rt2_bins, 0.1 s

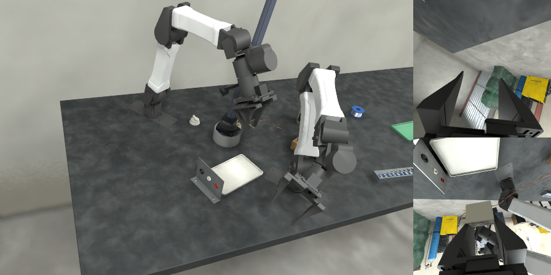R 133 121 205, 17 57 -80, -96 27 -1, 39. L 289 326 112, 78 -23 -58, 8 96 -26, 75. Camera 959 404 840, -69 -35 -63, -53 84 12

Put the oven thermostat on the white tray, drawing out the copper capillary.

0 130 127 109 126 128 128 157 128 128 128 128 128 128 0
